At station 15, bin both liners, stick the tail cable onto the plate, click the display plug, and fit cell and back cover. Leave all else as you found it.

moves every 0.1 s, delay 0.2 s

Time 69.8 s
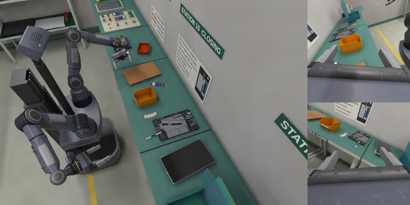C553 R430733348578517560561459432110e342694372 L441734511533521408410536476110e355688541

hold
R499498500 L500498500
R499493500e500493500 L500493500e500493500
R500486500e500485500 L499485500e500485500
R500479500e500479500 L499479500e500479500
R499475500e500478501 L499476500e499479500
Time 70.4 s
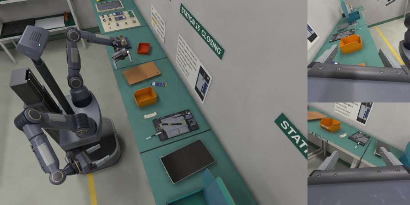C553 R430730348578517560561459432110e342691372 L441730511533521408410536476110e355685541

R499473500e500477502 L500473501e498478499
R500476501e500478501 L499476501e499478499
R500478501e500479500 L499478500e500479500
R499478500e500479500 L500479500e500479500
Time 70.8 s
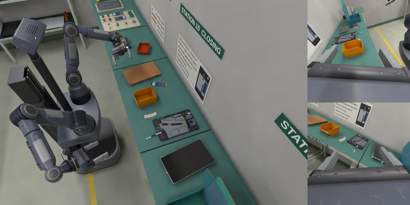C553 R430719348578517560561459432110e342682372 L441720511533521408410536476110e355676541

R499478500e500479500 L500479500e500479500
R499480500e500480500 L499480500e500479500
R499481500e500480499 L499481500e500480500
R499479500e500480500 L499479500e500480500
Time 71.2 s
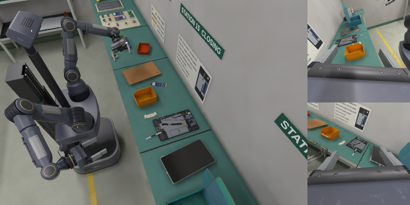C553 R430710348578517560561459432110e342673373 L441711511533521408410536476110e355667541

R500480501e500480500 L500479500e500480500
R500479501e500480500 L500479501e500479500
R499481500e500480499 L500482500e501480501
R499487500e499482497 L499488500e502482501
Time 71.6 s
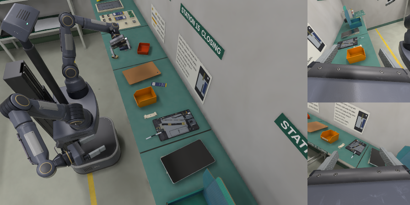C553 R430701348578517560561459432110e342664373 L441702511533521408410536476110e355658541

Re499490497 L499493500
hold
hold
R499498500
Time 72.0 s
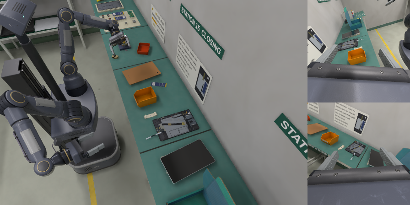C553 R430699348578517560561459432110e342659371 L441699511533521408410536476110e355653541

hold
hold
B501495500
B504485500
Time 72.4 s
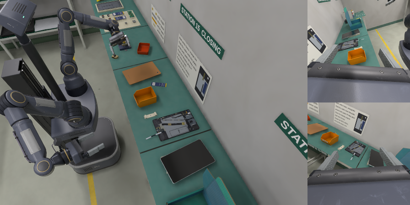C553 R430698348578517560561459432110e342659372 L441699511533521408410536476110e355653541

B507472500
B510462501
B512452501
B513445501
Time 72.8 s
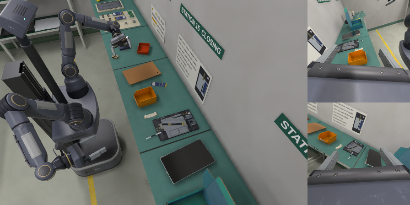C553 R435698339578517560561459432110e348659362 L447699502533521408410536476110e361653532

L500500499 B514440501
B515437501
B516436500
B516438500
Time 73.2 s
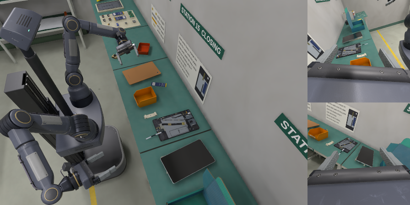C553 R449698317578517561561459432110e361659340 L460699480533521408410536476110e374653510

B514443501
B512449501
B510457501
B509466500
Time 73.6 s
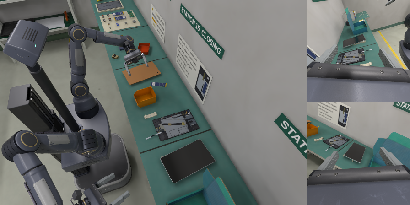C553 R464699295578517561562459433110e375659319 L474699458533521408410536476110e388653488

B506478500
B503490500
hold
hold
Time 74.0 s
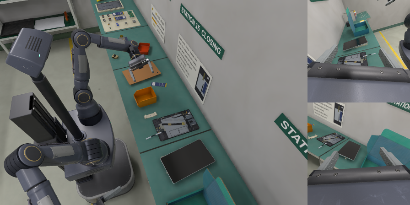C553 R470699286577517561562459433110e381659310 L480699449533521408410536475110e394653479

hold
hold
hold
hold
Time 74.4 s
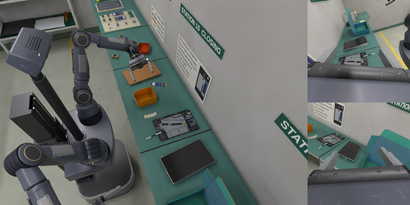C553 R469698287578517561562459433110e381659310 L479699450534521408410536475110e393653479

hold
L500500500
L503501499500499500500
L508502496500498501500
L512504494500497502500
L517506492500496503500
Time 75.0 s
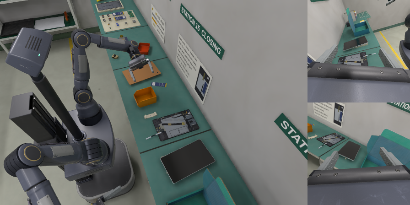C553 R469698287578517561562459433110e381659310 L481699449534521409410536474110e394653479

L521507490500494503500
L525508487500493504500e509503503
L529510485500492505500e511504504
L532511484500490505500e514505502
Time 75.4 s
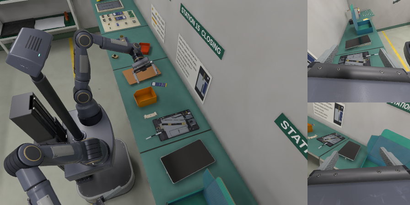C553 R469698287578517561562459433110e381659310 L489702445540523411411532468110e398654480

L533512481500489506500e515505500
L534513479499488507500e517505500
L535514477499487507500e519506500
L536515475498486508500e520507499
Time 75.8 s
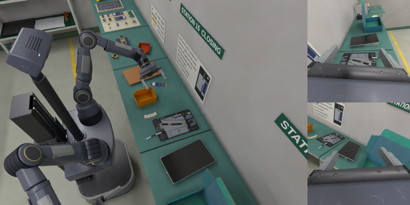C553 R469698287578517561562459433110e381659310 L503707437550527417414523456110e405657480

L534516475497485509500e521508498
L532517473497484510500e522509497
L530518472497483511500e523509496
L526520472497482511500e523510495
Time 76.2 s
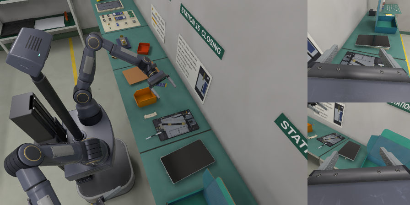C553 R469698287578517561562459433110e381659310 L518714427562531428422511438110e415660480

L521521474497482512500e523510494
L516522473496481513500e524512492
L512522473496481512500e525512492
L506524476497482513500e523513490
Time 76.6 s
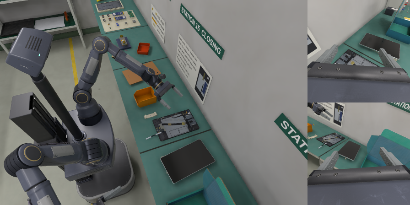C553 R469698287578517561562459433110e381659310 L529723415573540444440496420110e425665477

L501523477498481513500e523513489
L494525479499481513500e522513488
L490523481499482512500e521513487
L486522484500482513500e520513487
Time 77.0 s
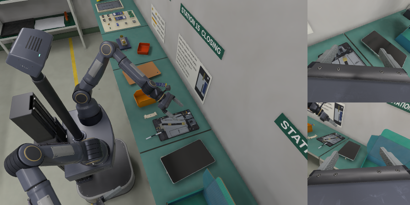C553 R469698287578517561562459433110e381659310 L532734404577553463467483407110e435670472

L481521486501483513500e519513486
L477520488502484512500e518513486
L475518491503484511500e516513486
L474515492503485510500e515513486
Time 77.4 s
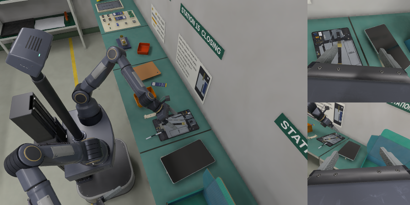C553 R469698287578517561562459433110e381659310 L525743396572567483496479402110e443676467

L473513494504486509500e514513486
L473511496504487508500e512512487
L474509498504489508500e510511488
L475506499505491507500e509510489
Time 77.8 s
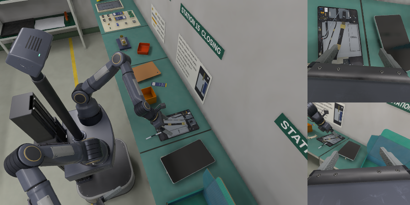C553 R469698287578517561562459433110e381659310 L514750393564577501520485403110e449681461

L476504499505492506500e509509489
L480503500504492505500e507508490
L483502501504494504500e506507491
L486501501503496503500e504505493
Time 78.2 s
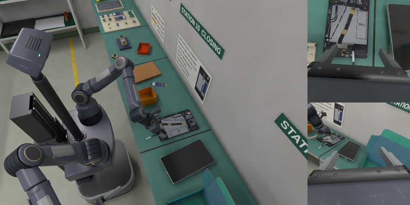C553 R469698287578517561562459433110e381659310 L504753392555582514534494406110e453685456

L489500501502497502500e503504495
L493500501502497501500e502503496
L496500501
hold
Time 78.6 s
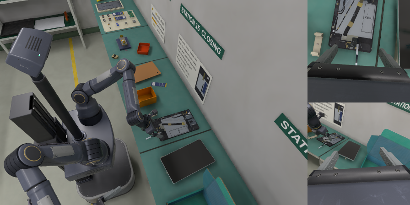C553 R469698287578517561562459433110e381659310 L499753392550584522540500409110e454687454

hold
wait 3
L498499501
hold
hold
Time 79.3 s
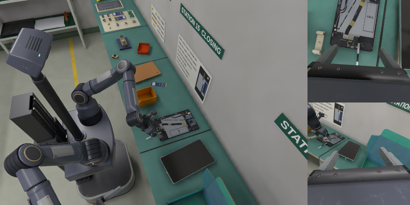C553 R469698287578517561562459433110e381659310 L498753392550584522541500409110e454687454

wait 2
R501498501
R505496502498500499500
R510494504497500499500
R514492506496500499500 L499499501
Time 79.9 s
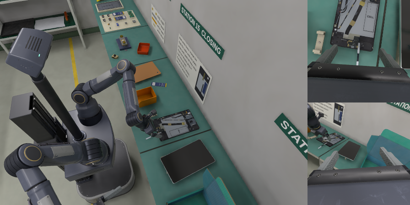C553 R471698287578517561561458433110e381659310 L498753392550584522541500409110e454687454

R520490507495500498500
R524488509494500497500
R529487512494500497500
R532486515493500496500e516492504
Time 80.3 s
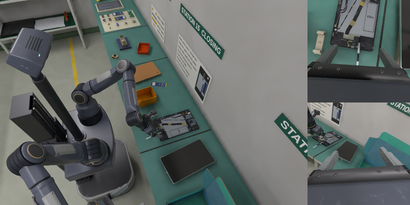C553 R479694290578519560560452436110e385657311 L498753392550584522541500409110e454687454

R536485519493499496500e519491505
R540484523493499496500e520492505
R543484528493499495500e521492505
R545485533493499495500e523492506
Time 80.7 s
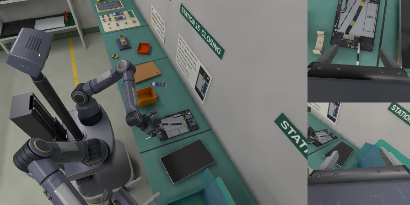C553 R495688297578521559558443443110e393654313 L498753392550584522541500409110e454687454

R547487539494498495500e525492506
R548489545494498495500e527493506
R548491551495498495500e529494507
R547493556497497496500e530496507
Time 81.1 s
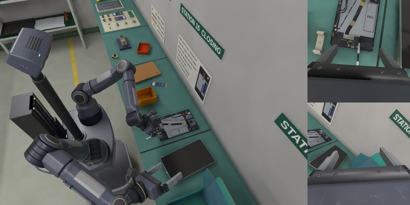C553 R518682316578521559555432451110e403650315 L498753392550584522541500409110e454687454

R545497561498497497500e532497506
R542500565499497497500e533498506
R537504568500497498500
R532508571502497500500
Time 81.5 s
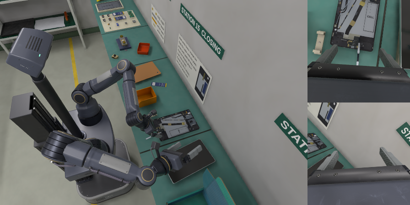C553 R536682339576520562555429455110e417649318 L498753392550584522541500409110e454687454

R527512573503497502500e535504506
R522516577504497503500e537506504
R516518573504498504500e536508504
R510519574503498504500e536509505
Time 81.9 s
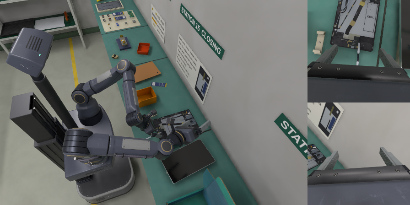C553 R549687370573519566558432455110e432650321 L498753392550584522541500409110e454687454

R505519568501498504500e535512504
R501518560498498503500e533513502
R499516553495499501500e531514501 L499499500
R497514545491499499500e530515500
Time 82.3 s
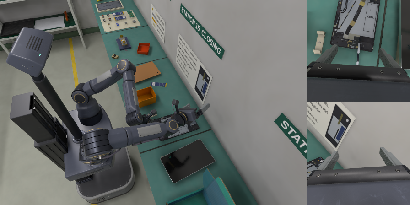C553 R552696399569523568564436456110e447655323 L498753392550584522541500409110e454687454

R496512538489499498500e528517499
R497509529488499498500e527519498
R499511521487500499500e527521496
R499516512488501503500e527523495
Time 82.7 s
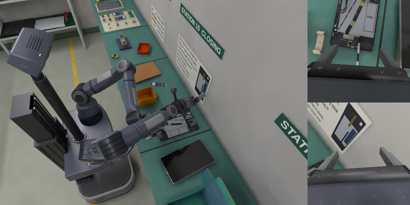C553 R551701416569531565563429467110e459662322 L498753392550584522541500409110e454687454

R501523502490503508500e527526492
R501529493493504514500e526529490
R498535488495504518500e525532488
R495537484497504521500e522533487
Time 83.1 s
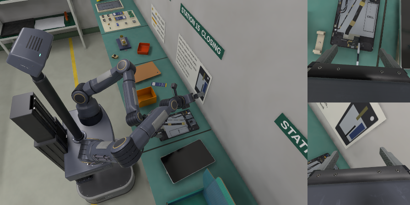C553 R552711417567549557570433475110e470673319 L498753392550584522541500409110e454687454

R491536483498503523500e519533487
R487533483499501523500e516532487
R484529484500500522500e513531487
R483525485502500521500e510529488
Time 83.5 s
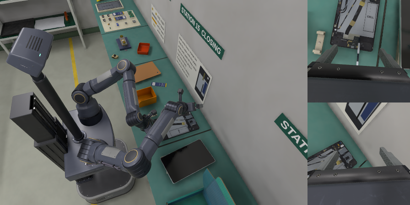C553 R549727410549570552587458474110e478686313 L498753392550584522541500409110e454687454

R483520487502499518500e508526490
R483515489502498516500e506523491
R484510491503497514500e504519492
R487508492503498512500e503518493
